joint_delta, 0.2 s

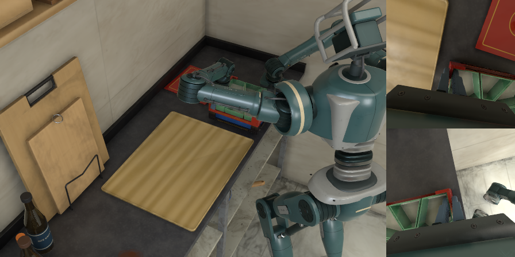R joints 97 -4 -109 92 -98 88 146, 416 37 78, 27 -28 -92, -76 -65 -3, 9. L joints 108 61 -122 114 80 -72 95, 440 308 81, 16 11 -98, 66 -76 2, 9. Torso joints 319. Base. Camera -952 914 1301, 70 -26 -66, -35 -94 0

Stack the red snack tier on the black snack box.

R499502500501499497501491 L499499500499501500500491 B500500500
